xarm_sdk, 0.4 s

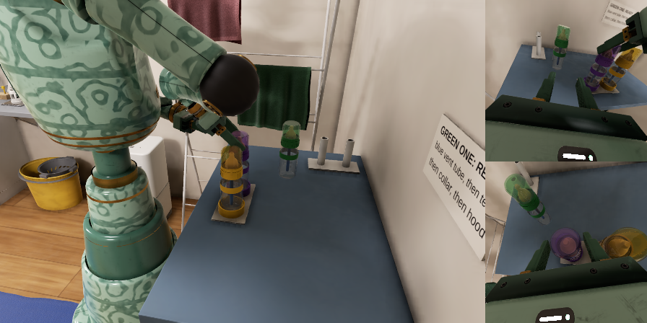R 340 -141 160, 67 -14 -73, -20 -98 1, 64. L 306 48 122, 75 -64 -17, -65 -76 0, 40. Base. Camera 166 -850 502, 22 85 -48, 97 -24 2
right.set_servo_cartesian([339.8, -140.7, 160.0, 179.6, -43.0, -11.4])
right.set_gripper_position(493)
left.set_servo_cartesian([306.2, 47.7, 122.2, 178.5, -80.3, -38.9])
left.set_gripper_position(311)
base.move(0.0, 0.0, 0.0)

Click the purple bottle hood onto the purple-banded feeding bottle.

right.set_servo_cartesian([340.2, -140.6, 205.3, 179.6, -43.0, -11.5])
left.set_servo_cartesian([306.2, 47.7, 122.1, 178.5, -80.3, -38.8])
